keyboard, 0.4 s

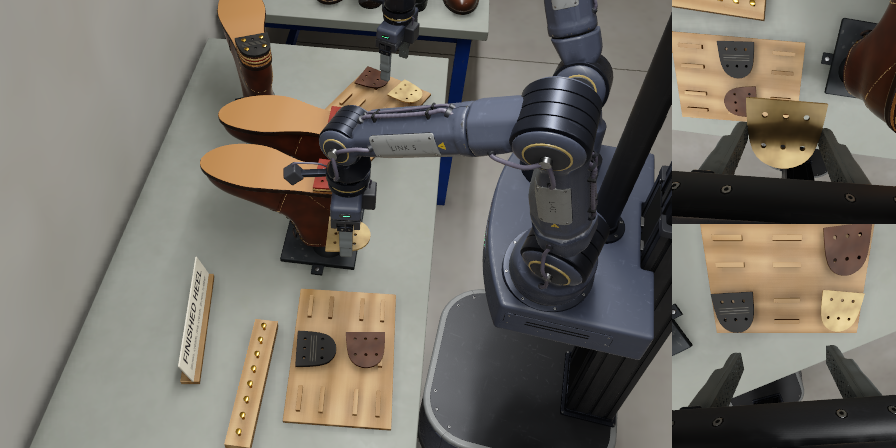R 121 1008 1292, 0 100 0, 49 0 87, 82. L 11 948 762, 0 100 -1, 9 1 100, 70. Base. Camera 1189, -1 77 63, 100 1 0

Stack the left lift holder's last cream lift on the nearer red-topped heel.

R> d33 f75 w69 e7 L> a15 r31 w98 e2 x10
